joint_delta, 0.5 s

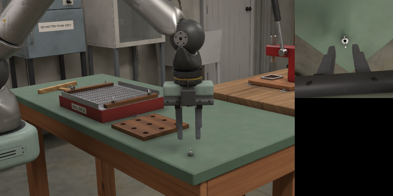R joints 45 36 -15 95 12 51 -112, 344 -458 56, 0 0 -100, 73 -68 0, 30. Torso joints 505. Base. Camera -276 -1129 369, 58 78 -24, 79 -61 -5

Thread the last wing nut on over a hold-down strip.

R506526512509504463485500 B500500500
